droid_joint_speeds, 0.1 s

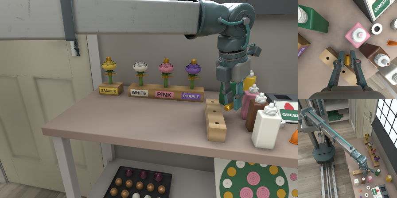R joints -31 88 215 216 4 -73 -17, 853 507 857, 18 20 -96, 73 -68 0, 16. Torso joints 615. Base. Camera 737 -37 1077, -22 90 -38, 97 23 -1

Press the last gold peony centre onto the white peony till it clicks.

[-0.07, 0.04, -0.048, -0.048, -0.02, -0.14, -0.12, 0.90, 0.000, 0.000, 0.000, 0.00]
